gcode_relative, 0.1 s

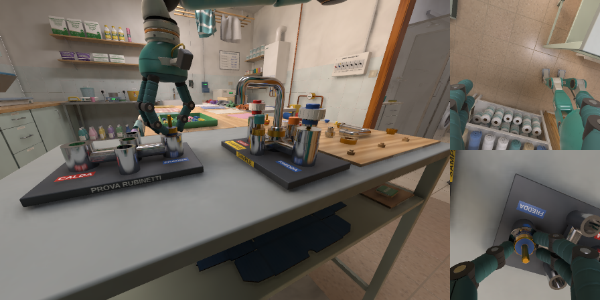R 510 -170 942, 0 4 -100, -16 99 4, 26, tips 0 -23 145, 12 18 146, -12 22 147. L 301 380 1116, 0 0 -100, 0 -100 0, 126, tips 0 75 145, 12 -74 147, -12 -74 147. Base. Head -38 20. Camera 176 -57 1008, 74 -58 -34, -62 -79 0

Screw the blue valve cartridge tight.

T1 G91 G1 X0.2 Y0.0 Z6.0 A0.0 B0.0 C0.0 S26.3
